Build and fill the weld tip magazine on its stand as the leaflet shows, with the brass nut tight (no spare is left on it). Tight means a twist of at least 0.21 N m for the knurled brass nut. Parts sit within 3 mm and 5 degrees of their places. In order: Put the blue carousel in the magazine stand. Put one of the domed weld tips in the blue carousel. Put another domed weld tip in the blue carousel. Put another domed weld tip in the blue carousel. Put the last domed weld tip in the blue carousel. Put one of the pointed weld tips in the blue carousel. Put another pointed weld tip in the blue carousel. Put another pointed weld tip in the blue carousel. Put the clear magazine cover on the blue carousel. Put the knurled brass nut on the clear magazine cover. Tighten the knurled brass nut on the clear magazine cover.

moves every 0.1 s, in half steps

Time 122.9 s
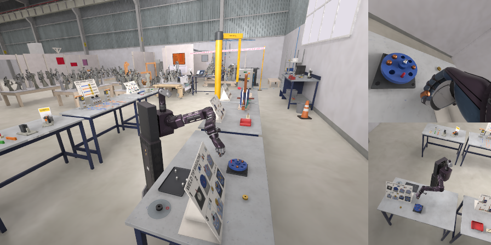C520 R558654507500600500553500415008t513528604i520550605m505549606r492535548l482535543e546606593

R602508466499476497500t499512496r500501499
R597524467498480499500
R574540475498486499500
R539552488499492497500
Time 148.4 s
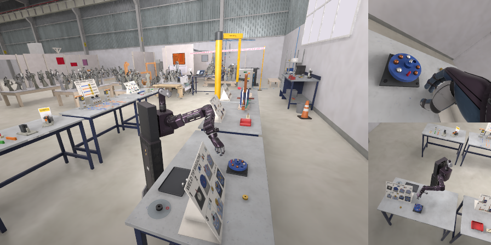C520 R553655512501600500554499416021t513523604i520556605m505556605r492533555l482533549e545601596

R385504529501512503500
R385506529502512501500
R380506529502512501500
R381506527499512502500
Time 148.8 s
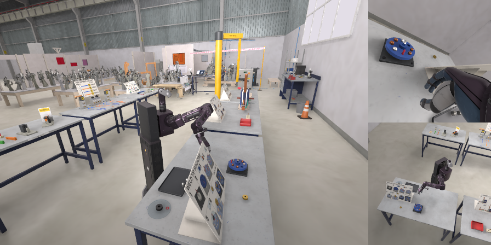C520 R529656518501600500546500411021t513523604i520556605m505556605r492533555l482533550e544598596

R382506526499512502500
R385506518501514503500e483488445
R390508491502514501500e464474418
R399512459502512501500e457482400
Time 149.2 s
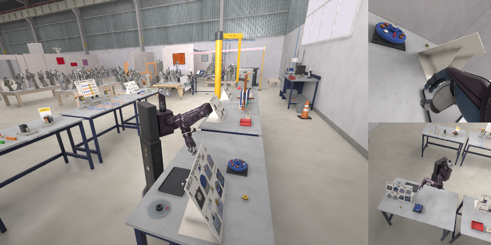C520 R510657521501600500539499408021t513523604i520556605m505556605r492533555l482533550e540595585

R425514426501512503500
R454514403501512503500
R472512390499512502500
R480512388497510501500
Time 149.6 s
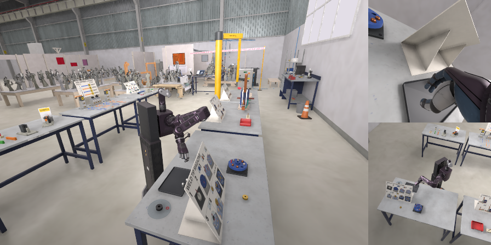C520 R496660505500600501532501405021t513523604i520556605m505556605r492533555l482533550e533598566

R481510386497510501500
R483512387498510499500
R486518391498508499500
R489526397496508500500
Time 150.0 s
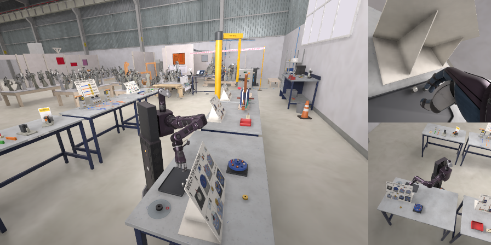C520 R492663479500600502525501403021t513523604i520556605m505556605r492533555l482533550e525609551

R493538427
R496542459
R500528484
R502510497498500499500
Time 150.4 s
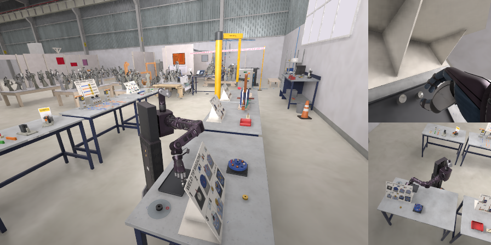C520 R491671468500600500523500403021t513523604i520556605m505556605r492533555l482533550e520617544

hold
hold
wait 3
R503496504
hold
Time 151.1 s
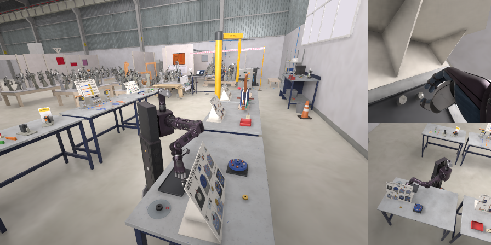C520 R491671468500600500523500403021t513523604i520556605m505556605r492533555l482533550e520617544

hold
hold
R499518497t500498500i500502500m500502500
R499534493
